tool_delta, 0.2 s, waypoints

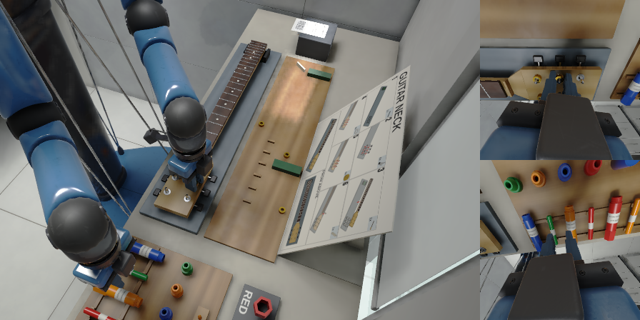R -206 659 192, 0 100 0, -35 0 -94, 23. L -85 686 415, 0 100 0, -51 0 -86, 18. Base. Camera 742, 3 82 57, 100 -3 0

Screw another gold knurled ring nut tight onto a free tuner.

R500500500500500500500 L499500500500500501482 B500501500
